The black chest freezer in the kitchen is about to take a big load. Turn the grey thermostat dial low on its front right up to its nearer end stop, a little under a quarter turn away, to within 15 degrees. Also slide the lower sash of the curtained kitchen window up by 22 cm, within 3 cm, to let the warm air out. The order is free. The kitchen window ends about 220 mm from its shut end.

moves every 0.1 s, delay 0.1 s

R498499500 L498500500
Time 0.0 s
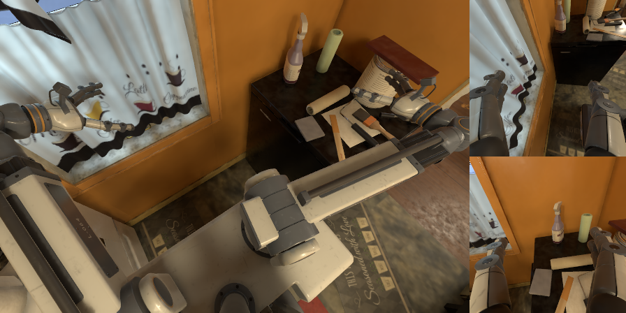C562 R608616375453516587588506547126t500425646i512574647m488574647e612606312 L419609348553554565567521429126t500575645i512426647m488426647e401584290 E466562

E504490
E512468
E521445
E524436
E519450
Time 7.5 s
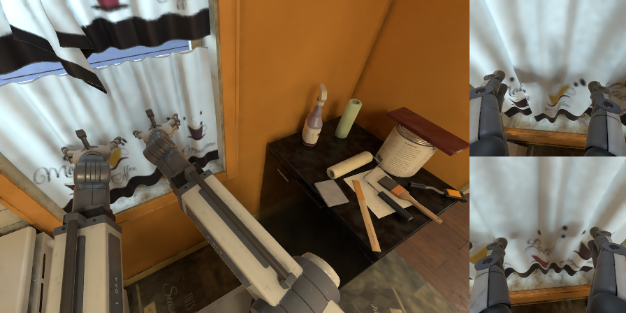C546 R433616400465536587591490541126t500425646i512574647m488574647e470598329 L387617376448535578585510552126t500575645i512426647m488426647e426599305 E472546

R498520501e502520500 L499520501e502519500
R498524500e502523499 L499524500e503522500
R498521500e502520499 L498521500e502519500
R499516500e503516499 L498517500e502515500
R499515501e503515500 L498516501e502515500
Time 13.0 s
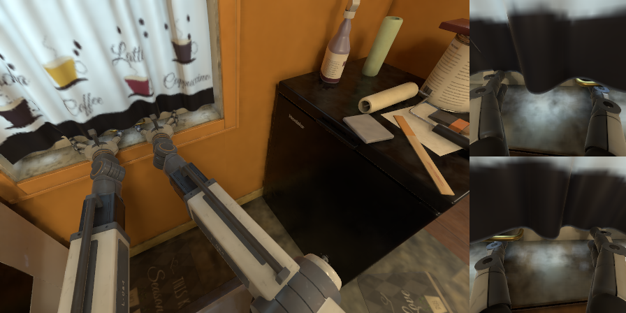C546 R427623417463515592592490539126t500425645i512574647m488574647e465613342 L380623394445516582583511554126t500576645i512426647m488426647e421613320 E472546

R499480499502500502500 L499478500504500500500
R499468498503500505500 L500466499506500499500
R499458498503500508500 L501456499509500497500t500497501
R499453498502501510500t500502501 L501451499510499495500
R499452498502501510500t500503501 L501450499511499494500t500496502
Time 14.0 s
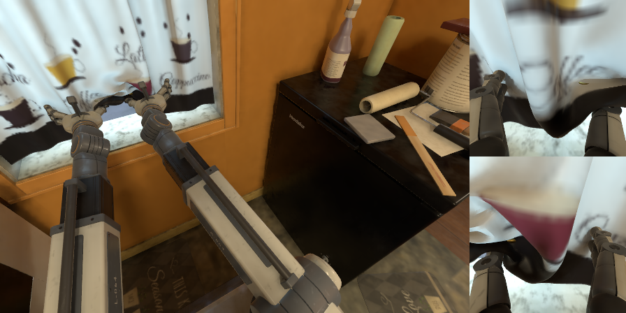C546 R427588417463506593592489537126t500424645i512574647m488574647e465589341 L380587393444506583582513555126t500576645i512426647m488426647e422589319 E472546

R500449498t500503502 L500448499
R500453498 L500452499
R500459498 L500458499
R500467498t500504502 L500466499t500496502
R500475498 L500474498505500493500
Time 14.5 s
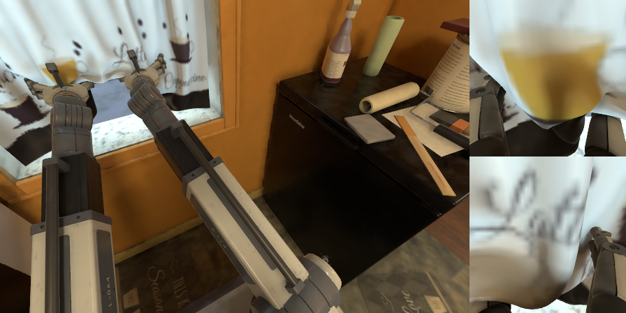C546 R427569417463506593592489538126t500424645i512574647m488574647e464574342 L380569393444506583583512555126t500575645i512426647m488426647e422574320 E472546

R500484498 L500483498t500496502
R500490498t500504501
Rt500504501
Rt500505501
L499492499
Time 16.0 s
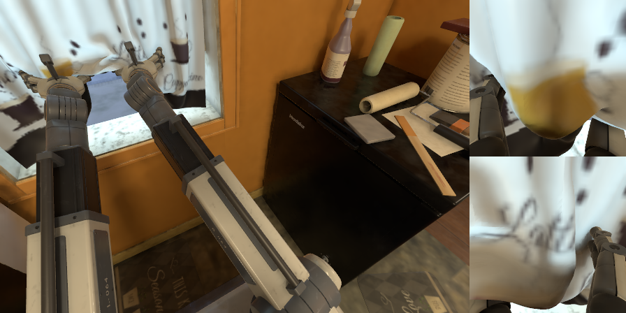C546 R427567417463506593592489537126t500425645i512574647m488574647e464572342 L380566393444506583583512555126t500574645i512426647m488426647e421572320 E472546

Lt500497502
hold
Rt500504502
hold
hold
hold
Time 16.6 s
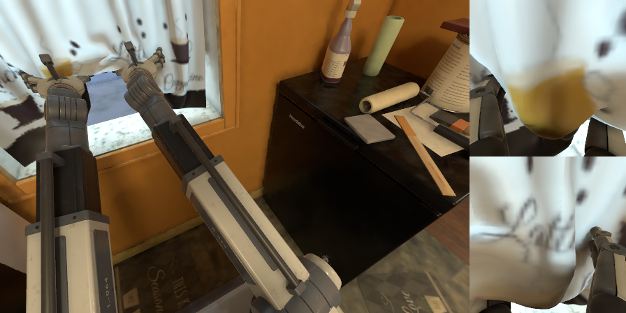C546 R427567417463506593592489537126t500424645i512574647m488574647e464572342 L380566393444506583583512555126t500576645i512426647m488426647e421572320 E472546

hold
hold
Lt500495502
hold
Rt500505502
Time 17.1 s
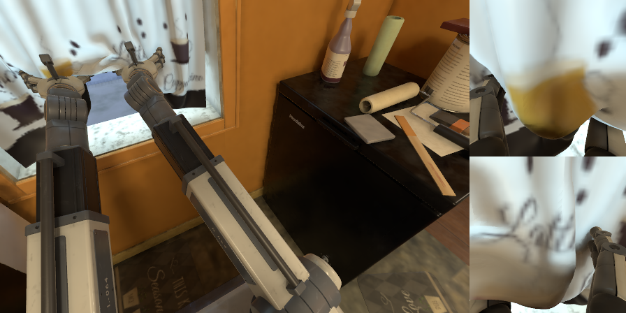C546 R427567417463506593592489537126t500424646i512574647m488574647e464572342 L380566393444506583583512555126t500575646i512426647m488426647e421572320 E472546

hold
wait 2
R501503497495501505500 L500501497501499492500
R502512494492501504500 L502510495498499490500
R508518485488501501500 L506517487495499488500t500496501
R513522475486501498500 L509522478491499488500
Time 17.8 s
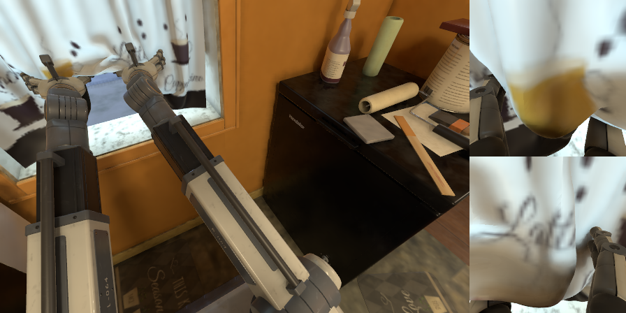C546 R428569415464510593593493537126t500428647i512574647m488574647e465572341 L381568393444511582583508555126t500572647i512426647m488426647e422571320 E472546

R519519465484501496500t500497499 L513523468487499488500t500502499
R523516459483501495500t500496498 L516521462485499488500t500504499
R526518457483501494500 L518521459484499488500t500504499
R526523460482502493500 L516523460484499488500
R524529468482502493500 L514527461484500488500
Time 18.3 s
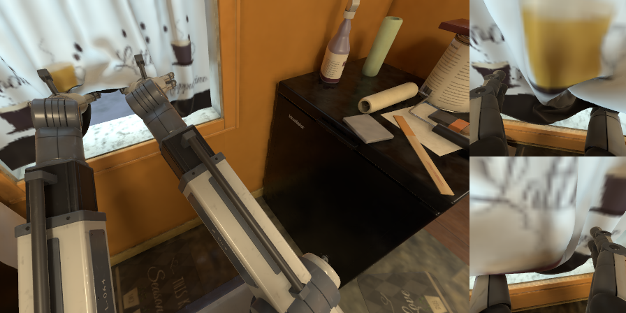C546 R440579396467538587593496537126t500425646i512574647m488574647e474568326 L389579374447540575583504556126t500575646i512426647m488426647e428567306 E472546

R522533475482502492500 L512530463483500489500
R522535481481502492500 L510530467484499490500
R522534483481503492500 L507529472486499491500
R524534485482503491500 L505525478488499492500
R526534487482503490500 L503521483490500493500
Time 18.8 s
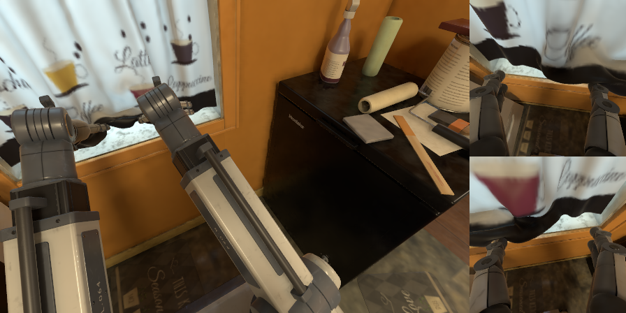C546 R453597383478567571594495534126t500425645i512574647m488574647e480569324 L395595356456566561583504556126t500575646i512426647m488426647e428568299 E472546

R529535488482503489500 L502516489493500495500
R530535488482503489500 L501512492495500497500
R533535489483503489500 L500506496497500498500
R535535490483503490500
R537536490483502490500
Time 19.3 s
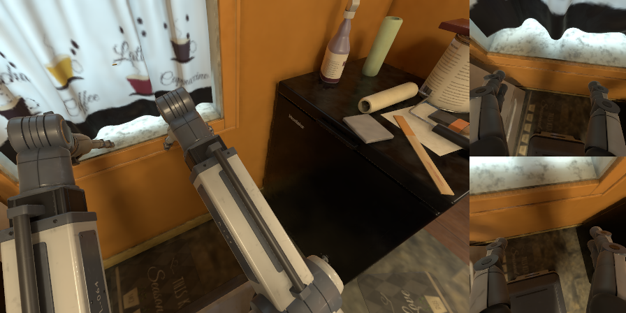C546 R470616376495588548594488532126t500425645i512574647m488574647e486575330 L397601351461574554583504555126t500575646i512426647m488426647e427569298 E472546

R538536490483502490500
R539535491483503490500
R539534491484503490500
R540534490484503491500
R541534490484503492500
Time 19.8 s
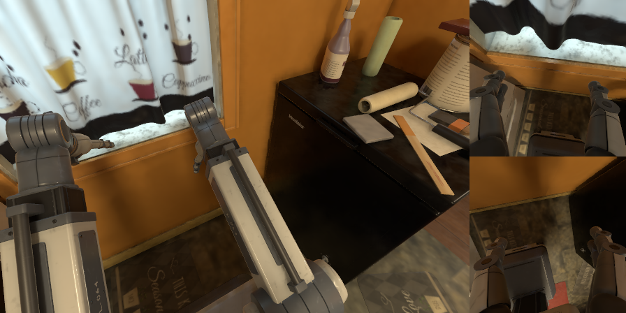C546 R491635370512597519593482532126t500425645i512574647m488574647e494585338 L397601351461575554583503555126t500575646i512426647m488426647e427569298 E472546

R541533490484503492500
R541533489485504492500
R542533488485504493500
R542532487485504493500
R541532487486503494500
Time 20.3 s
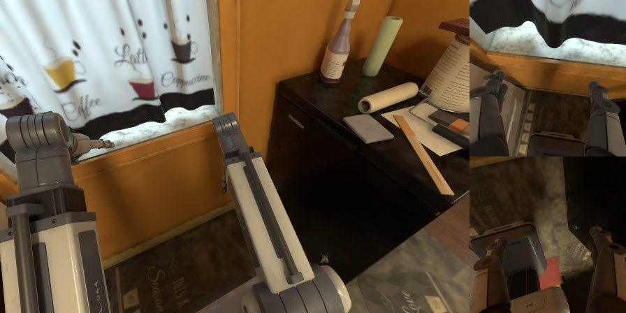C546 R514653363524597491593480532126t500425645i512574647m488574647e506600346 L397601351461574554583503555126t500575646i512426647m488426647e427569298 E472546

R541532486487503494500
R541532484487504494500
R540532483487504494500
R540532482487503494500
R540532481487502494500
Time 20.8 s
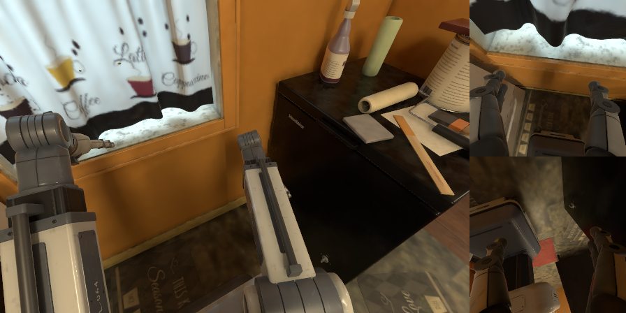C546 R536670354532588466593478531126t500425645i512574647m488574647e520617350 L397601351461574554583503555126t500575646i512426647m488426647e427569298 E472546

R539532480488502494500
R538532479488502494500
R538532478488501494500
R537531477489501494500
R533529478490500494500
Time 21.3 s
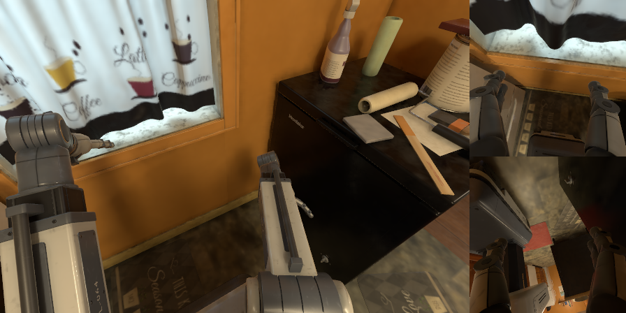C546 R557687342539575446591476533126t500425645i512574647m488574647e533637351 L397601351461574554583503555126t500575646i512426647m488426647e427569298 E472546

R527525481492499494500
R520519486494499495500
R514513491496499497500
R507507496
R502502499
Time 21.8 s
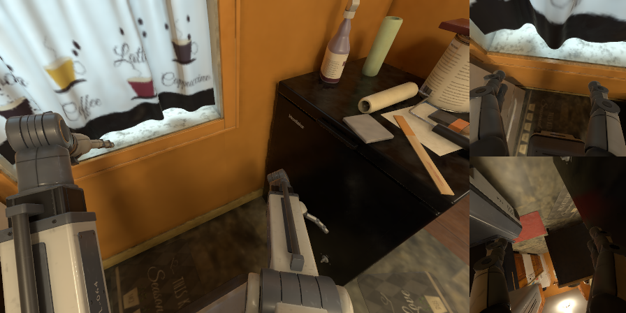C546 R569697333544564438589474537126t500425645i512574647m488574647e539648349 L397601351461574554583504555126t500575646i512426647m488426647e427569298 E472546

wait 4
R499499500
hold
hold
hold
R500500500e501503501 L499502501e502500501
R500504500 L499505501
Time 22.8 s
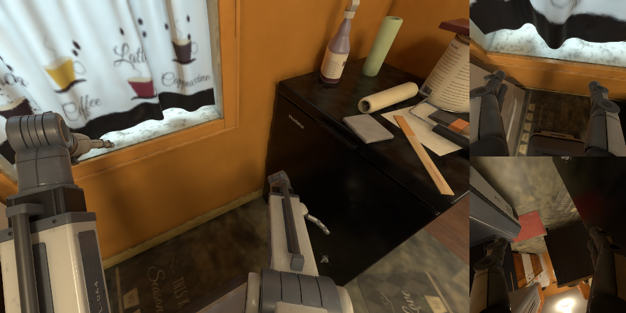C546 R569697333545564438589474537126t500425645i512574647m488574647e539648349 L397601351461574554583504555126t500575646i512426647m488426647e427569298 E472546

R499509500e501511501 L499510500e503509500
R499514500e501516501 L499515500e503513500
R499519500e501521501 L499520500e502519500
R500522500e501524501 L499523501e502521500
R500527501e501528502 L498528501e502526500
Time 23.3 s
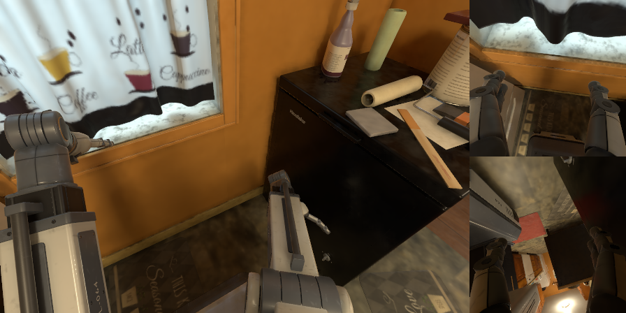C546 R569696333545564438589474537126t500425645i512574647m488574647e539648349 L397600351461574554583504555126t500575646i512426647m488426647e427569298 E472546

R500530501e501531502 L498531500e503529499
R499529500e501529501 L499530500e503527499
R499525500e501526500 L499526500e503524500
R499522500e501523500 L499523500e502521500
R499520500e501521501 L499521500e502519500
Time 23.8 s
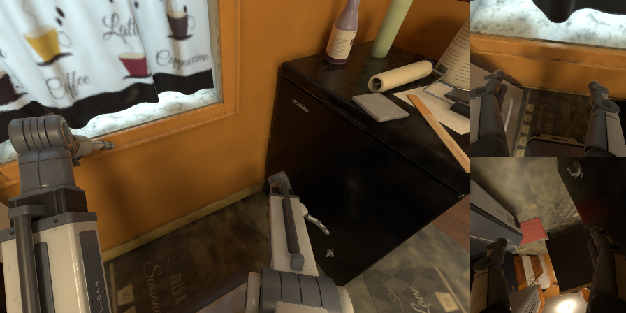C546 R570699333545564438589474537126t500425645i512574647m488574647e539649349 L397602351461574554583504555126t500575646i512426647m488426647e427570298 E472546

R499520500e501522500 L499522500e502520501
R500518500e501520501 L499520501e502518501
R500519500e501521501 L499520501e502519501
R500523500e501525501 L499523500e502522500
R499524500e501526501 L499525500e502523500
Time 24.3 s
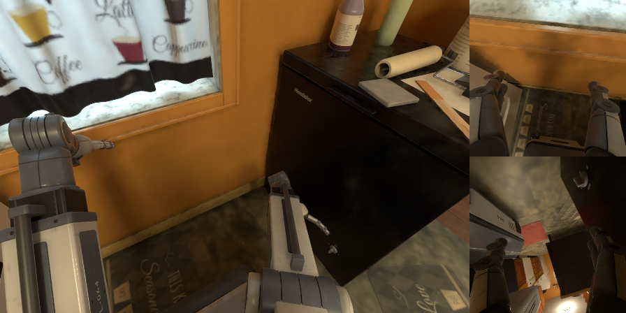C546 R570698333545564438589474537126t500425645i512574647m488574647e539650349 L397602351461574554583504555126t500575646i512426647m488426647e427571298 E472546

R499523500e501524501 L499524500e502522500
R499523500e501524501 L499524500e502522500
R500523501e501525501 L499524500e502522500
R500522501e501524501 L499524501e502522501
R500521500e501523501 L499522501e502520501
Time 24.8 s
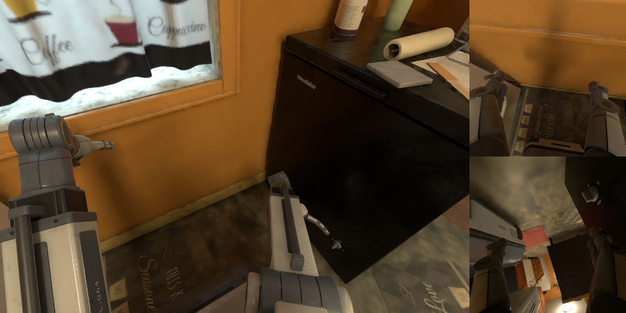C546 R570698333545564438589474537126t500425645i512574647m488574647e539649349 L397602351461574554583504555126t500575646i512426647m488426647e427570298 E472546

R500523500e501524500 L499523500e502522500
R500523500e501524501 L499523500e502522500
R499520500e500522500 L499521500e502520500
R499515500e500518500 L499516500e502516501
R500510500 L499511500
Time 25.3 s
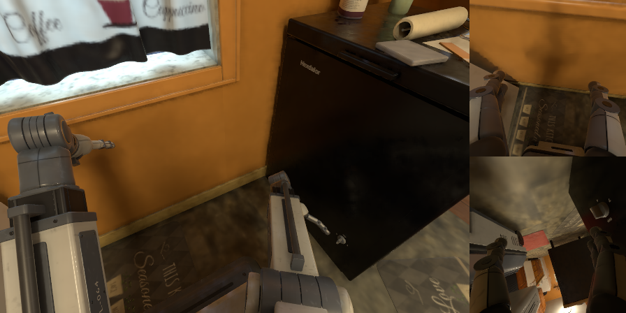C546 R570697333545564438589474537126t500425645i512574647m488574647e539649349 L397601351461575554583504555126t500575646i512426647m488426647e427569298 E472546

R500505500 L499506501
hold
hold
hold
R507502501499500499500 L499501500
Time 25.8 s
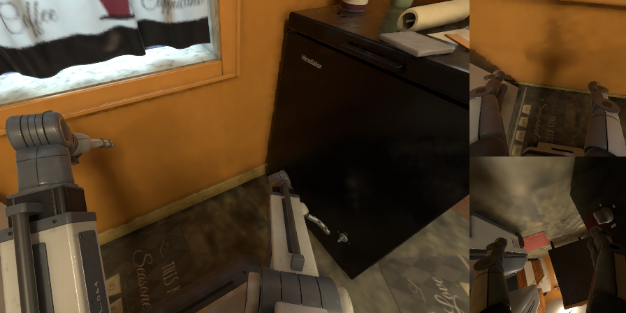C546 R570697333545564438589474537126t500425645i512574647m488574647e539648349 L397601351461574554583504555126t500575646i512426647m488426647e427568298 E472546

R514504502
R521508501
R523510499
R521509496
R515507495
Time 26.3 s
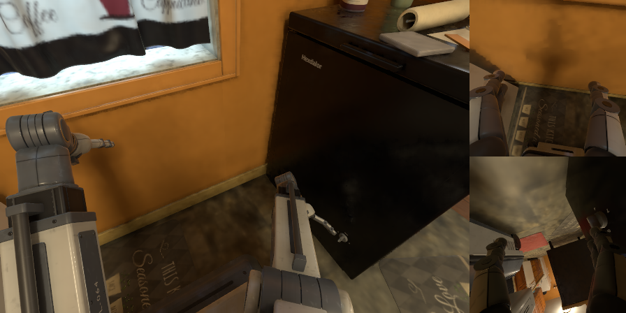C546 R579701333545564437589474537126t500425645i512574647m488574647e547651350 L397601351461574554583504555126t500575646i512426647m488426647e427568298 E472546

R510504494
R506502493
R504499493
R503497493
R503497494
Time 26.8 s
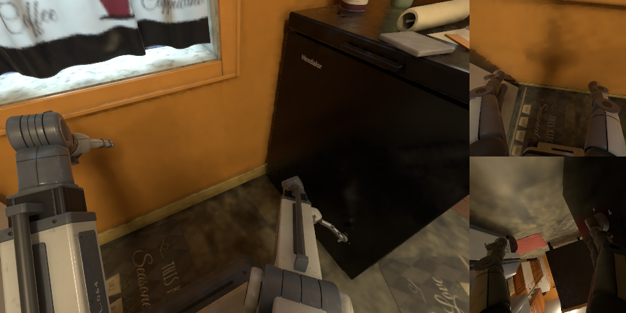C546 R583702330545564437589473537126t500425645i512574647m488574647e549652346 L397601351461574554583504555126t500575646i512426647m488426647e427568298 E472546

R503497493
R504498493
R504499493
R503501493
R503502494
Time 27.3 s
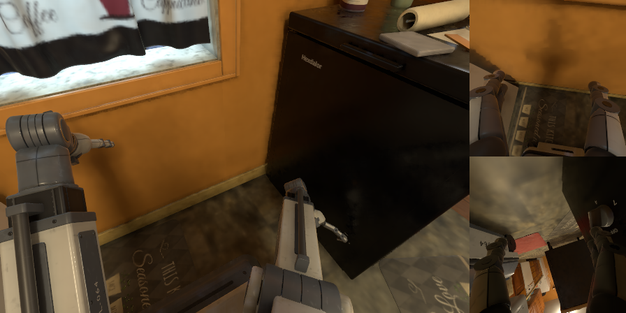C546 R585701327545564437589473537126t500425645i512574646m488574647e551651343 L397601351461574554583504555126t500575646i512426647m488426647e427568298 E472546

R502503495
R502504497
R501504499
R500503499
Ri500498501
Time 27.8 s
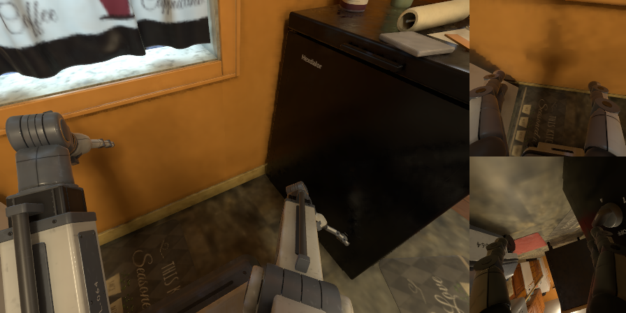C546 R586703325545564437589473537126t500425645i512575646m488574647e551652342 L397601351461574554583504555126t500575646i512426647m488426647e427568298 E472546

hold
hold
R495496502i500497501
R488490504
R477484509
R468481515i500501500
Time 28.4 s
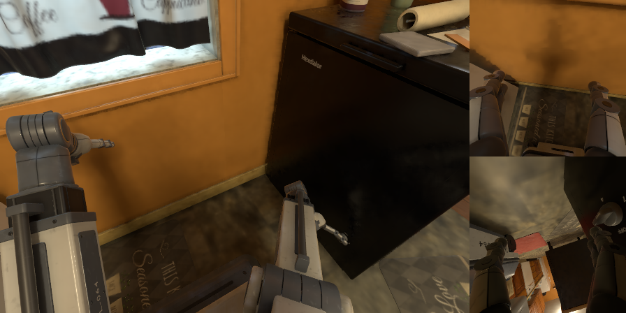C546 R581699326545564437589473537126t500425645i512573647m488574647e547649343 L397601351461574554583504555126t500575646i512426647m488426647e427568298 E472546

R464480519
R466481520
R472484516
R480488512
R489493507
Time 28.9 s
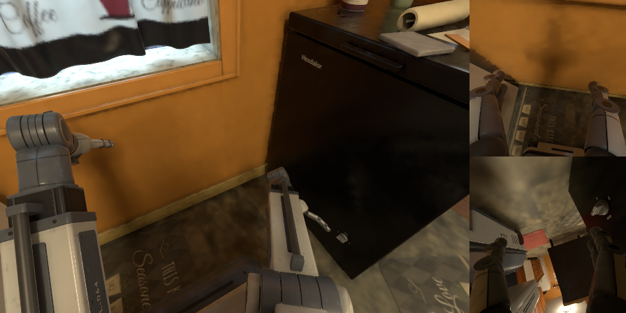C546 R566691334545564438589473537126t500425645i512574647m488574647e535643350 L397601351461574554583504555126t500575646i512426647m488426647e427568298 E472546

hold
hold
hold
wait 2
R501501500
hold
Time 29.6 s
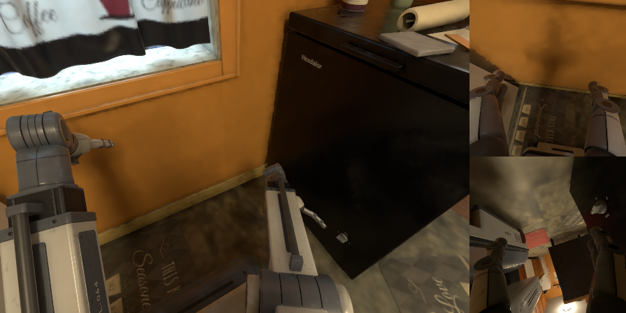C546 R565690336545564437589473537126t500425645i512574647m488574647e535642351 L397601351461574554583504555126t500575646i512426647m488426647e427568298 E472546

R500500500
hold
hold
hold
hold
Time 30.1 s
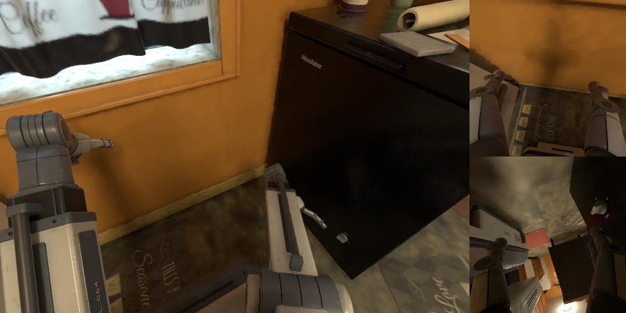C546 R565690336545564437589473537126t500425645i512574647m488574647e535642351 L397601351461574554583504555126t500575646i512426647m488426647e427568298 E472546

hold
hold
hold
hold
hold
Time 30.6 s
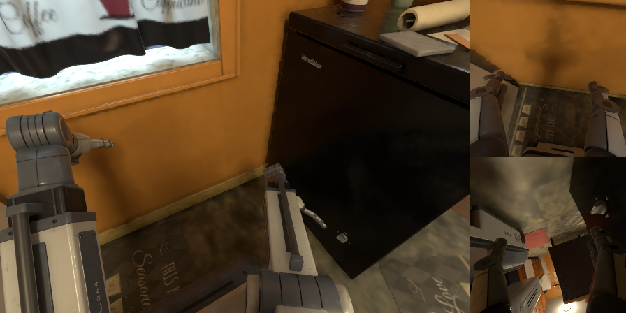C546 R565690336545564437589473537126t500425645i512574647m488574647e535642351 L397601351461574554583504555126t500575646i512426647m488426647e427568298 E472546

done
